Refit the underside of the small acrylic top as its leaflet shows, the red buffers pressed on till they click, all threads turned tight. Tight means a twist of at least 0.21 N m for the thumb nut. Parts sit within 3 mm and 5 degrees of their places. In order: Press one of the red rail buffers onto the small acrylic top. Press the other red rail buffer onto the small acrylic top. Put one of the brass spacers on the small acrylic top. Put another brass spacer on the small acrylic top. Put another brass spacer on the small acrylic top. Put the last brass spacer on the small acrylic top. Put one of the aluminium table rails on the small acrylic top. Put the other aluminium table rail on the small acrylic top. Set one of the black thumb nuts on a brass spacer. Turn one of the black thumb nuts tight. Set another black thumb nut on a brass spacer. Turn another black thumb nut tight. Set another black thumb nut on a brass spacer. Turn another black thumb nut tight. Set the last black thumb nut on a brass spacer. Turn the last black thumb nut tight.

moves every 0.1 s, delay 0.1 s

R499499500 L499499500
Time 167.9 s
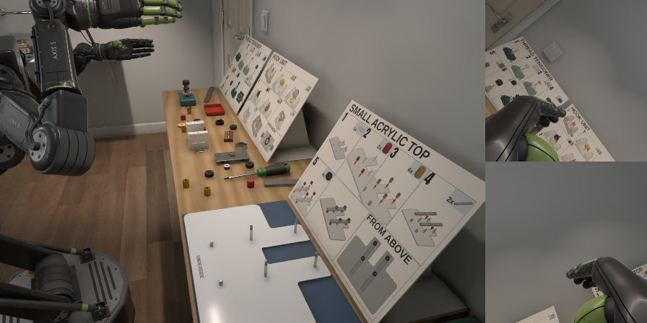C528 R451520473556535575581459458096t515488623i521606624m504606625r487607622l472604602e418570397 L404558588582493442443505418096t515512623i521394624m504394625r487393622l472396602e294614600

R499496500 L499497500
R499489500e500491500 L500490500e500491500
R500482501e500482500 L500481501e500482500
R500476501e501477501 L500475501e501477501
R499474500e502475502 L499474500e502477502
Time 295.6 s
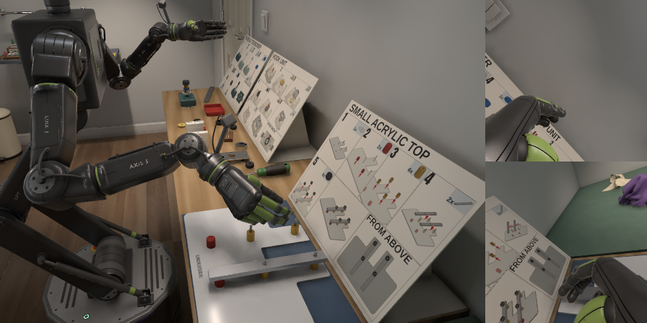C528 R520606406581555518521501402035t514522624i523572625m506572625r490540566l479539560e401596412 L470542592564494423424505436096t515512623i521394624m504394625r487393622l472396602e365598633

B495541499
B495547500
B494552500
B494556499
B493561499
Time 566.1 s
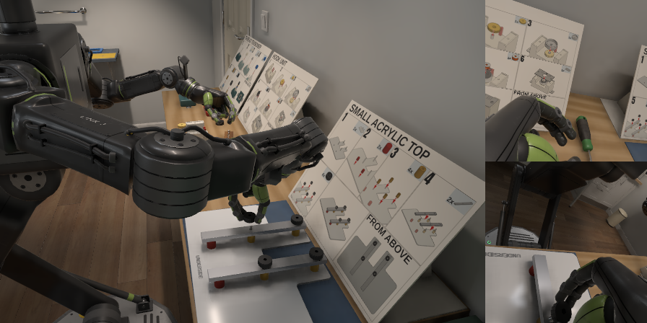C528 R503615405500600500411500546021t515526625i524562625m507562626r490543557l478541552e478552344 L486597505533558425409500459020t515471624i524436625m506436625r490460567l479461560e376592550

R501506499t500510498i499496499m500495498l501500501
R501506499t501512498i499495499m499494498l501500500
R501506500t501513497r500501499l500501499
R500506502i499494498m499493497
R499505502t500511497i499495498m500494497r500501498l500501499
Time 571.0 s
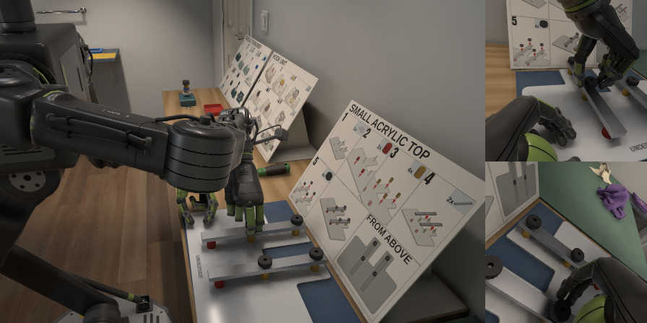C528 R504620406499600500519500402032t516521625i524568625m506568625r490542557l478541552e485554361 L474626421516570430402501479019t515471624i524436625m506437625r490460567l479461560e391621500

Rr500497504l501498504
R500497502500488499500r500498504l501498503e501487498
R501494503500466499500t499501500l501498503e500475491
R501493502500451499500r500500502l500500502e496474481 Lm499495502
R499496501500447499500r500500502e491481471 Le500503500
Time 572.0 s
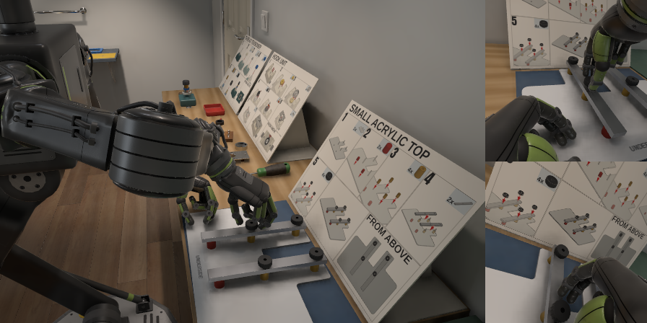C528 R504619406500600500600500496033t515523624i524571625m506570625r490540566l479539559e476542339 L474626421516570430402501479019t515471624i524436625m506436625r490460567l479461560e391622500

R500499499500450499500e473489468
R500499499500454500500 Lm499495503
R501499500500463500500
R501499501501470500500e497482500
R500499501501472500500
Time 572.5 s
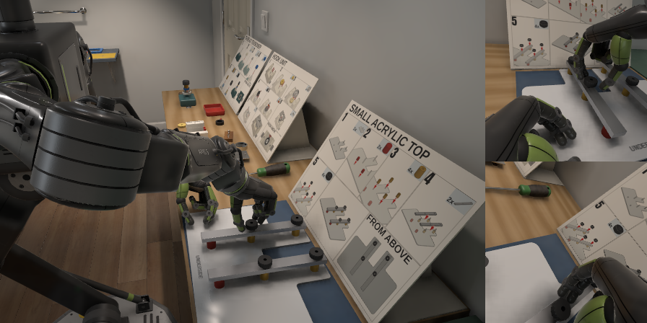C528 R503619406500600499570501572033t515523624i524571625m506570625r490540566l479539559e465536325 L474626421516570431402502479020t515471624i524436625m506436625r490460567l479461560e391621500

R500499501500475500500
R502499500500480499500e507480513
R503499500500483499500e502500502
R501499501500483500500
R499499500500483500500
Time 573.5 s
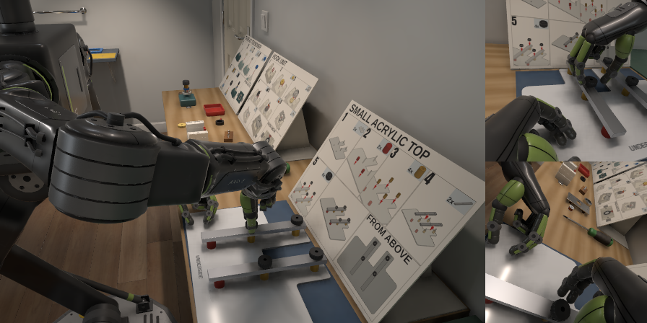C528 R503619405500600499492501600033t515523624i524571625m506570625r490540566l479539559e467540327 L474626420516570431402502479020t515471624i524436625m506435625r490460567l479461560e391621500

R501499502500448499500 Lm499495503
R500500502500447499500
R500501501500447500500
R500500500499463500500e517501531
R500500500499484499500
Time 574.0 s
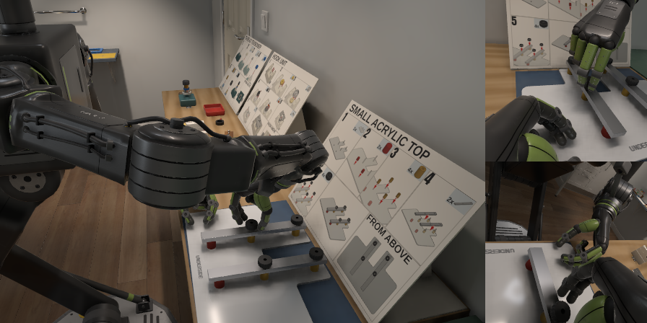C528 R504619406499600501415499552033t515523624i524571625m506570625r490540566l479539559e479548344 L474626420516570430402501479020t515471624i524436625m506436625r490460567l479461560e391622500

R499499500499496499500 Lm500494504
hold
Rt500501500i500498500m500498500
Rt500504500i500495500m500495500
hold
Rt500504500i500495500m500495500 Lm499493503
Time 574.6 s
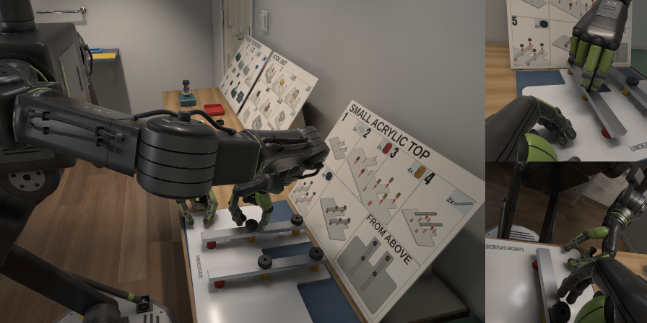C528 R504619406500600500411500546030t515524624i524569625m506568625r490540566l479539559e480548347 L474626421516570430402501479019t515471624i524436625m507436626r490460567l479461560e391621500

Rt500503500i500496500
Rt501509498i499496499m500496498
Rt502523492i498490496m500489495r500500497l500501498
Rt503531488i498486495m499485493l501500497
R500499501500501500500t502525491i499490496m499488495l501501497
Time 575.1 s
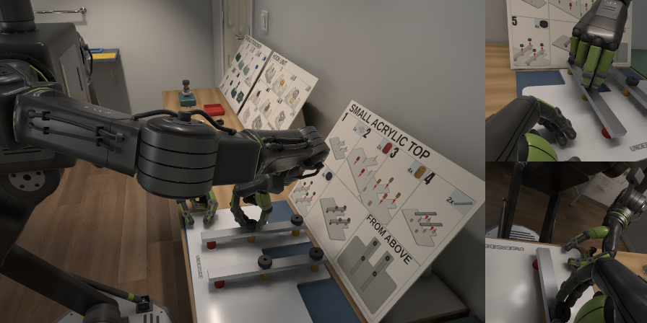C528 R504619405500600500411500546020t515528624i523563625m506564625r490540564l478539558e480548347 L474626421516570430402501479019t515471624i524436625m506436626r490460567l479461560e391621500

R499499501500516500500t502523492i499490497r500500497l501501498
R499499501500538500500i498490497l500500498 Lm499492502
R499499500500550500500r500500497l500500498e478495463
R500498500500553500500t501518495i498493498m500490497r499500497l500500498
R500498500501549500500t501518494i498492497m500489496l500501498 Lm499493503
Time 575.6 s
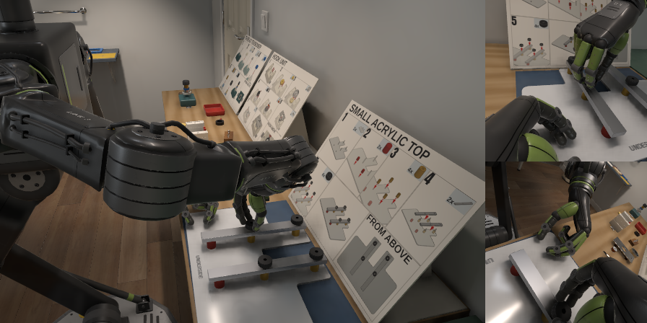C528 R504619406500600499450501587019t515529623i524562625m506565625r491540560l479540555e474547337 L474626420516570431402501479020t515471624i524436625m506435625r490460567l479461560e391621500

R501499500501545500500t501519494i498491497r500501497l500501498e480487475
R501499500500541500500t501520494m500487495r500501498l500501498
R501499499500534500500t501519494m500488495r500501498l500501498
R501499499500529500500
R501499499500526500500t501517494i499491497r500501499
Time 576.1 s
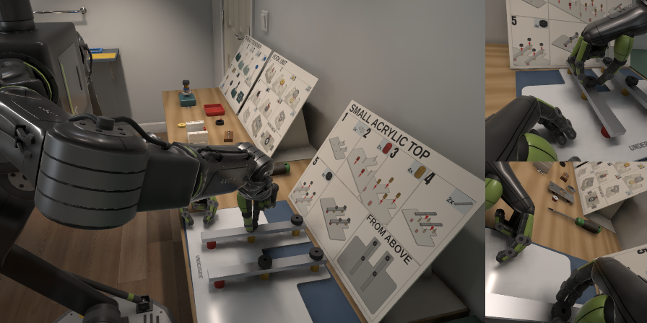C528 R503619406499600500524500597020t515530624i523563625m506565625r490541557l478541551e465541325 L473626420516570430402501479020t515471624i524436625m506435625r490460567l479461560e391621500

R501499499499526500500 Lm499494504
R501499499499527500500
R501499499499527499500r499502499
R501499499499527499500
R501500499499530500500
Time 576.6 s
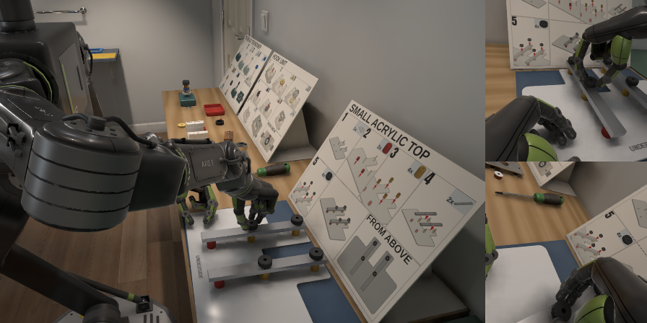C528 R503619406499600500567500574020t514530623i524563625m507566625r490543556l478542551e463540323 L474626421516570430402501479020t515471624i524436625m506436626r490460567l479461560e391621500

R501500499500538500500
R501499499499546500500
R501500499499551500500t502518494m499487494e526513529
R501500499499553500500
R500500499499554501500e530511544
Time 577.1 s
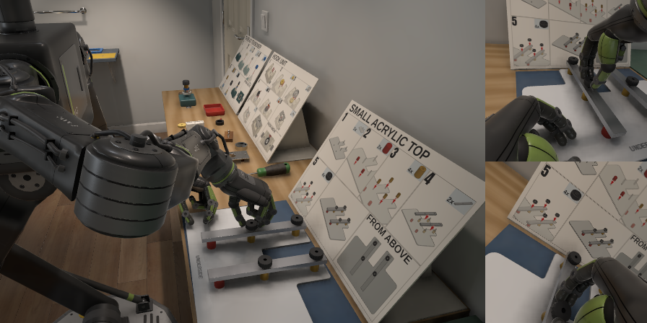C528 R504619407500600501600500504020t515530623i524563625m506565625r489543556l478542551e470547330 L474626421516570430402502479020t515471624i524436625m506436626r490460567l479461560e391621500

R500500499499554501500t501520493i498490497m499487495 Lm499493503
R499500499499554501500t501521493i498489497e521513543
R498500500500554501500e519500543
R498500500500553501500e517484540
R498500500499550502500t500521493e513478535
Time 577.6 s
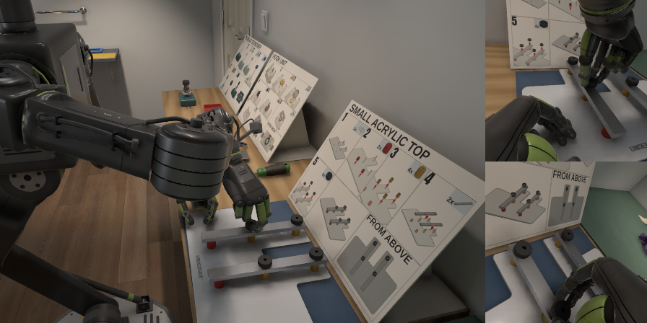C528 R504619406500600501555500417019t516530624i524564625m505564625r489543556l478542551e483552353 L474626421516570430402501479019t515471624i524436625m506436625r490460567l479461560e391621500

R498500500499533501500e507485522
Rt499519494m500489496
R498500500501502501500 Lm500492503
Rt498518494i498490497
Rm500490496
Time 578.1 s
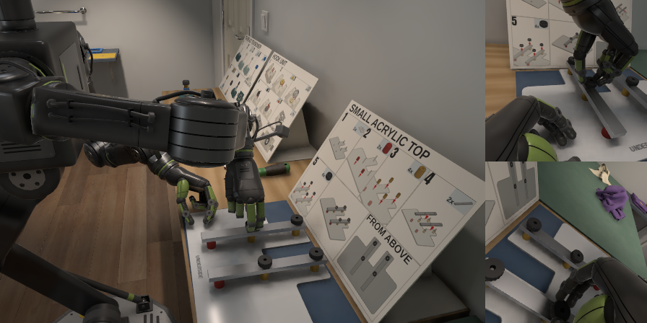C528 R505619406500600500518500402020t516529624i524563625m506564625r489543556l478542551e486546363 L474626421516570430402501479019t515471624i524436625m506436625r490460567l479461560e390620500

Rt498514496i499492498m500492497 Lm499492503
Rt499505499i500497499m500497499
R498500501500499500500t500499500i500501500m500501500 Lm499491503
Rt500497500i500503500m500503500
Rt500496500i500504500m500504500
R499500500t500496500
Rt500498500i499502500
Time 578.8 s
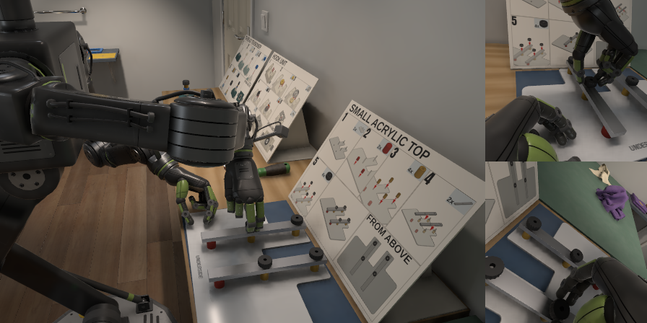C528 R504619406500600500519500402027t517526624i525568625m506568625r489543556l478542551e486546363 L474626421516570430402501479020t515471624i524436625m506435625r490460567l479461560e390620500

hold
R500499500500497500500i500502500r500499501l500500501
R501499501500480500500t499499500i500501500m500501500r500498504l500498504
R501499501500459499500i500501500r500499503l500499503e497486483 L500505501
R500499500500449499500r500498506l501498505 Lm499493503
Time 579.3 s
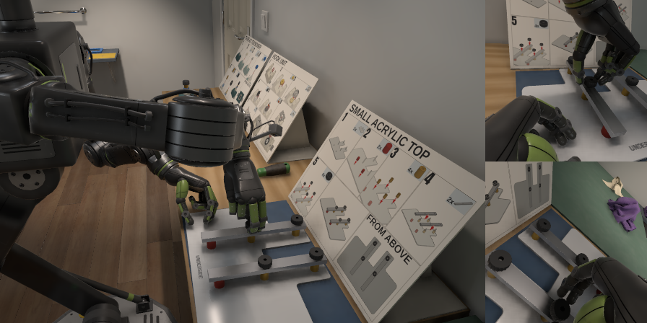C528 R504619406500600500539500408031t516524624i524570625m506569625r490542558l478540553e486545362 L474626421516570430402501479020t515471624i524436625m506435625r490460567l479461560e390620500

R499498500500447499500r500499504l501500503e489484468
R499498500500447499500r500500504l500500503
R499499500500446499500r500501503l500500502e480486459
R499499500500447499500r500500502e474494453
R499499499500447500500r500500502l501500501
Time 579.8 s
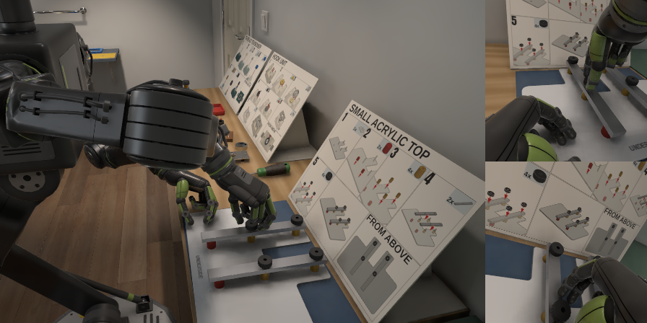C528 R504619407500600500599500484032t516523624i524570625m506570625r490541564l478540558e479537345 L474626420516570430402501479020t515471624i524436625m506435625r490460567l479461560e391621500

R500499498500448500500l501500501
R501499499500449499500r500499501
R501499500501460499500
R501499500501474500500
R501500500500480500500e499484501
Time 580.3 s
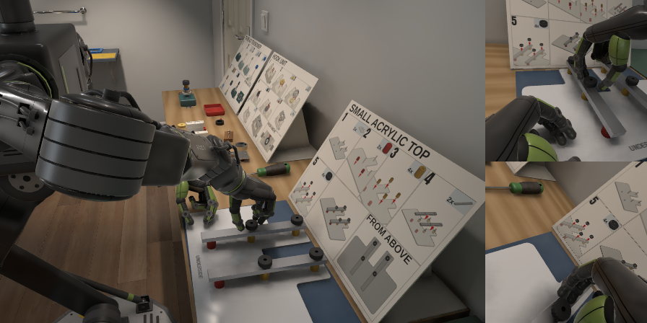C528 R503619406500600500576500565032t516523624i524570625m506570625r490540566l479540559e466534327 L474626420516570431402501479020t515471624i524436625m506435625r490460567l479461560e391621500

R500500501500481500500
R500499501500482500500
R501499500500482500500e504487509
R501499500500483500500e502496504
R501500500500484500500e501504500
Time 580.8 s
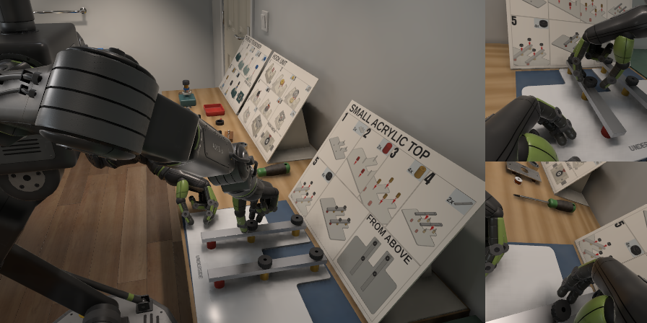C528 R503619406500600500549500587032t516523624i524570625m506570625r490540566l479540559e467526330 L474626420516570430402501479020t515471624i524436625m506435625r490460567l479461560e391621500

R500499500500484500500 Lm500493504
R500499500500483500500
R500499500500483500500e496526490 Lm500493504
R499500500500483499500 L499505501
R500500500500475499500e502527499 Lm500493503
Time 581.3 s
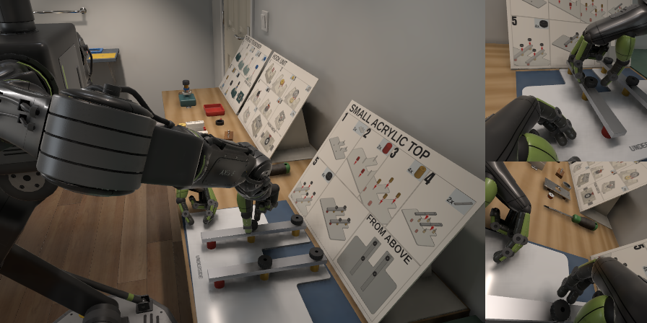C528 R503619406500600500520500598032t516523624i524570625m506570625r490540566l479540559e466534327 L474626421516570431402501479020t515471624i524436625m506436626r490460567l479461560e391621500

R500499500500464500500e509529506
R500500500500455500500 L500505501
R500500501500449499500
R500500502500447499500
R500500502499446500500e526504541 Lm499493502
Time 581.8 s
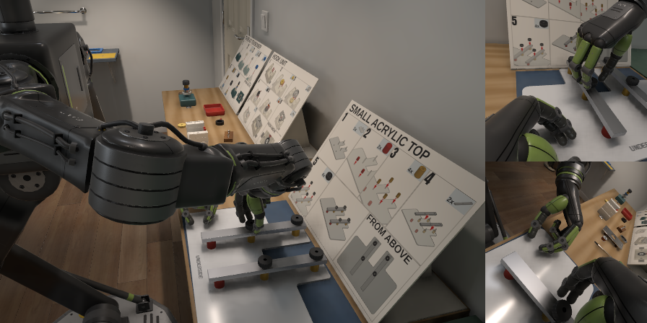C528 R504619405500600501446500584032t516523624i524570625m506570625r490540566l479540559e472546333 L474626421516570431402501479020t515471624i524436625m507436626r490460567l479461560e391621500

R500500501499454500500
R500499501499475500500
hold
hold
Lm499494503
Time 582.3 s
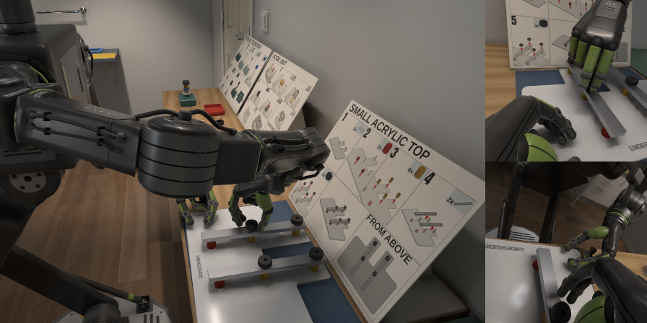C528 R504619405499600500411499545032t516523624i524570625m506570625r490540566l479540559e480548347 L474626420515570430402501479020t515471624i524436625m506435625r490460567l479461560e391622500

Rt499504500i500495500m500496500
hold
Ri500495500m501496500
Rt500503500i500496500m501496500
Rt501507499i499496499m500497499
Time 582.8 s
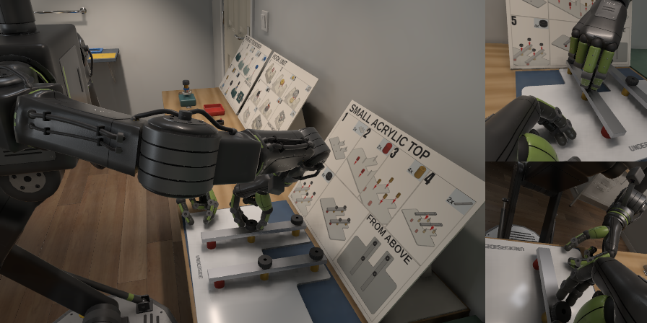C528 R504619405500600500411500546024t515526624i524565625m506566625r490540566l479540559e481547347 L474626420515570430402501479020t515471624i524436625m506435625r490460567l479461560e391622500

Rt502523493i498489497m499490496r500501498l500500498
Rt504536484i497483493m499484492r500500497
Rt503530488i498486495m499486494l501500497
R499499501500508500500t502525491i498488496r500500497
R499499501500529500500t502525491i498488496r500500497l501501498e487496476
R499498501500546500500t501524491m500487495l500500498
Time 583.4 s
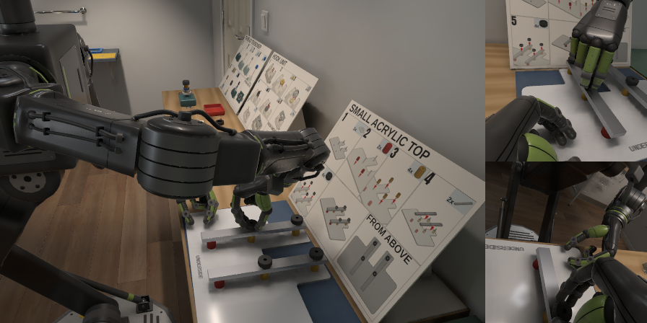C528 R504619405500600500413500550018t516530624i523562625m505565625r490540563l479540556e480547346 L474626420515570430402501479020t515471624i524436625m506436625r490460567l479461560e391622500

R500498500500553500500t500516495i499492498m501491497r500500497l500500498e474492460 Lm500494502
R501498500501552500500l500500498
R501498500501547500500r500501497l500501498
R501499500500543500500t501515495l500501498e483483481 Le498500500
R501499500500537499500t501513496i499492497r500501498l500501498
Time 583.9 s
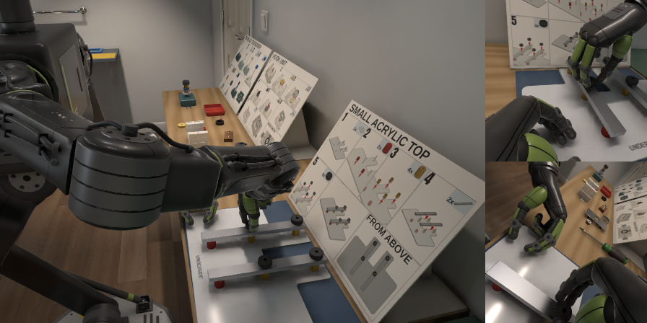C528 R503619406499600500485500599019t515530624i524563625m507566625r490540559l478540553e468544328 L473626420515570430402501479020t515471624i524436625m507435625r490460567l479461560e391621500

R501499500500529499500r500501498
R501499500500526500500m499490496l500501499 Lm499496502
R501499499500525500500t501515496m499489496r500502499e496494497
R501499499499525500500t501516495e493509492
R501499499499527500500t501517495i498491497m499488495
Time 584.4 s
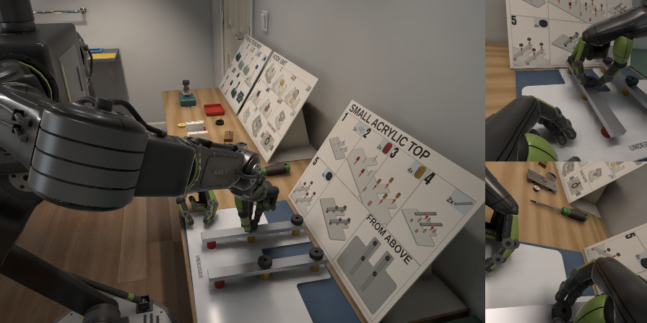C528 R503620406500600501541500591019t515530624i525562625m507566625r490542556l478542551e464536325 L474626420515570430402501479020t515471624i524436625m506435625r490460567l479461560e391621500

R501499499499529500500
R501499499499530500500t501516495
R502499499499537500500
R502499499500545499500 Lm499496503
R502499499500550499500
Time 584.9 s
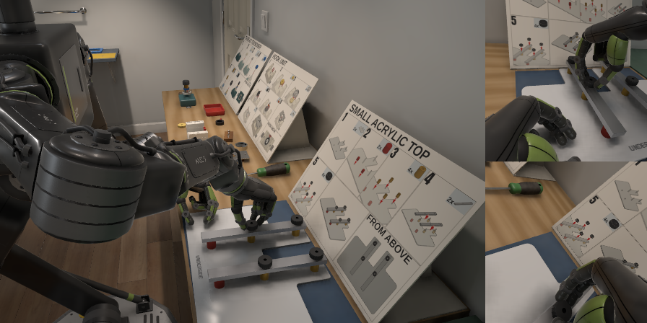C528 R503620407499600500583501555019t515530624i524562625m506566625r490543556l478542551e464544324 L474626420515570430402501479020t515471624i524436625m506435625r490460567l479461560e391621500

R501499499499553500500e529511534
R501500499499553501500
R501500499499554501500e527513542
R500499498500554501500t500518494m500490496 Lm500496502
R499500498499553501500t500519494e518510540
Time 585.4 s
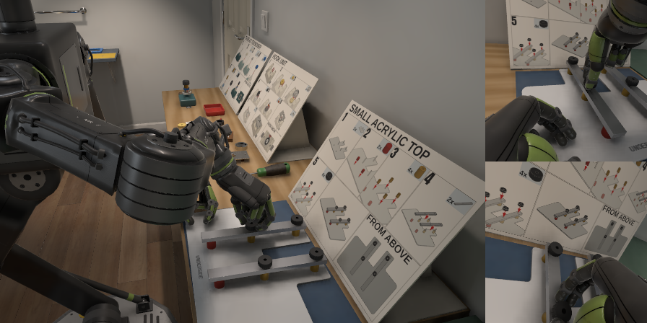C528 R504619407500600501592501461019t516529624i524562625m506564625r490543556l478542551e477552342 L474626421516570430402501479019t515471624i524436625m506436626r490460567l479461560e391621500

R498500499499553501500m500490496e517494539
R498500499499553501500e516479539 Lm499495501
R498500499499541501500e510481526
R498499499500520501500
hold
